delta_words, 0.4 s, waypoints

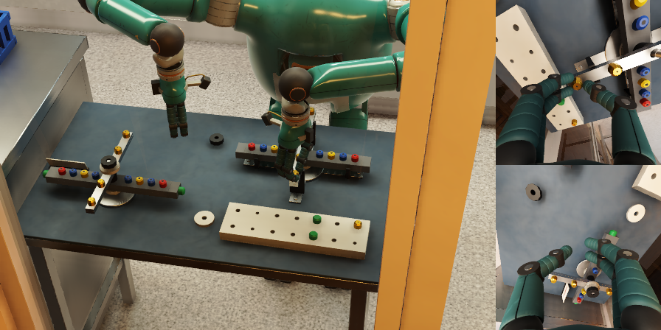R -202 1152 1437, 0 100 0, 15 0 -99, 18, tips 0 -18 145, 12 17 146, -12 18 147. L 62 1204 1334, 0 100 0, 61 0 79, 13, tips 0 16 145, 12 -15 147, -12 -15 146. Base. Camera 1303, -2 66 75, 100 4 0

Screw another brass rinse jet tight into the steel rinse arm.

Rt500501500i500500500m500500500 L left 1 away 1 ccw 51 open 2t500501500i500500500m500499500 B500500500
